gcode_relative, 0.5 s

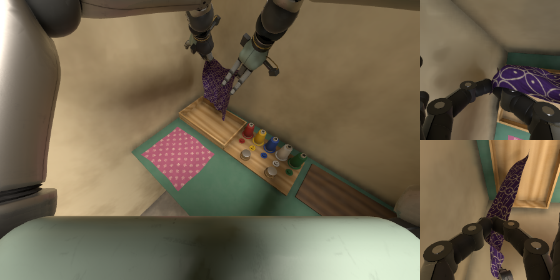R 635 -126 1149, 44 12 -89, -67 70 -23, 0, tips 0 -5 145, 23 84 143, 0 6 149, -23 83 143. L 778 30 1151, 65 1 -76, -52 -73 -45, 0, tips 0 10 144, 23 -78 145, 0 -4 144, -23 -78 145. Base. Head 0 56. Camera 125 -1 1455, 56 0 -83, 0 -100 0

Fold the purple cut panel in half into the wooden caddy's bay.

T1 G91 G1 X2.3 Y-2.5 Z1.2 A-0.2 B0.1 C-0.6 S0.0
T2 G91 G1 X3.6 Y-0.9 Z-2.1 A0.7 B-0.3 C-0.7 S0.0
